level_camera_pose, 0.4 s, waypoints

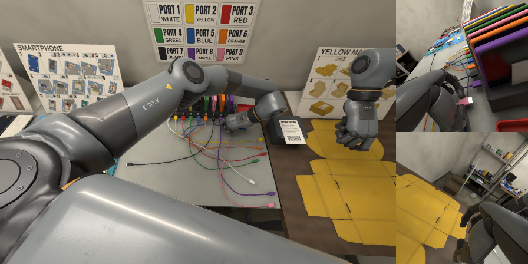R 465 414 234, 9 100 0, -11 1 -99, 13, tips 17 26 108, 26 67 109, 6 44 75, -13 40 67. L 142 566 387, -8 97 22, 98 3 22, 4, tips 17 -31 108, 25 -58 109, 6 -45 63, -14 -43 56. Base. Head 18 58. Camera 579, 0 84 54, 100 0 0
R616603308509600500489501401013t500500500i500500500m500500500r500500500 L536641347492597522598503522004t500500500i500500500m500500500r500500500 B500500500 E500500

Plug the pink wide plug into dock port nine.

R616603309509600500489501401013t500499500m500500499 L536641351493598520598502520000t502491496i499509494
